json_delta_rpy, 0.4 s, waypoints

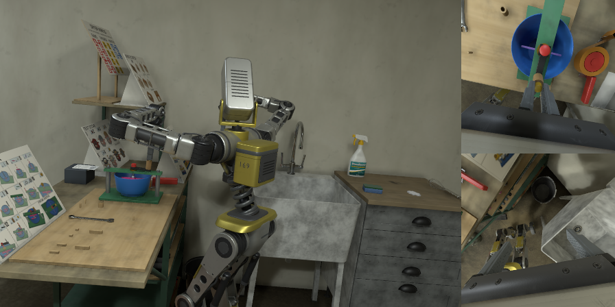R 308 -349 298, 0 0 -100, 0 -100 0, 110. L 412 120 208, 7 5 -100, 59 -81 0, 15. Base. Camera -757 1244 580, 54 -82 -20, -82 -56 9

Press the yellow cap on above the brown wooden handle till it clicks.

{"right": {"position": {"x": 0.1, "y": -0.1, "z": -0.1}}, "left": {"position": {"x": 0.0, "y": 0.0, "z": 0.1}, "grip": 0.23}, "base": {"forward": 0.1, "left": 0.0, "turn_left": 0.0}}
